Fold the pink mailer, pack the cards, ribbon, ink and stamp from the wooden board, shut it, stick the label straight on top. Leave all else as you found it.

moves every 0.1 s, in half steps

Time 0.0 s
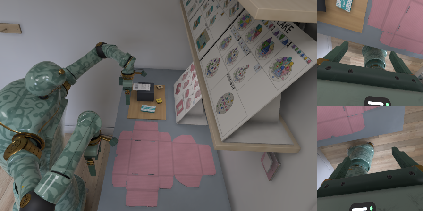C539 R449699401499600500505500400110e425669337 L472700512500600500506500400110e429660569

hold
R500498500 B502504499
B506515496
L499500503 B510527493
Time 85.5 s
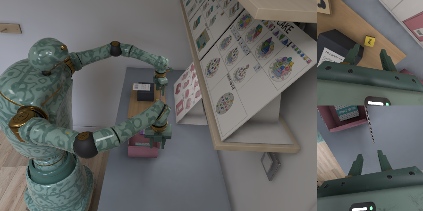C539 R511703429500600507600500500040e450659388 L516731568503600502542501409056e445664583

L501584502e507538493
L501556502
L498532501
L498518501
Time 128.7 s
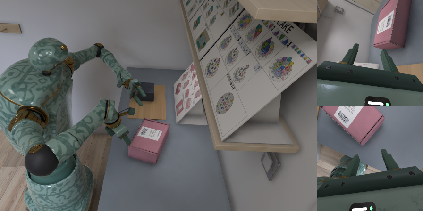C539 R474701436528594520561499420060e424648361 L492710519558520421477597507060e411682613

hold
hold
hold
hold
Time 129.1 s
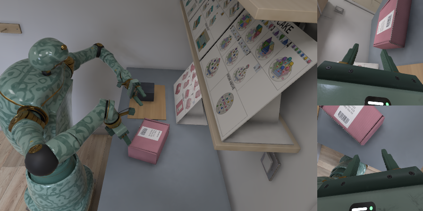C539 R475701436528594520561499420060e424648361 L492710519558520421477597507060e411682613

done
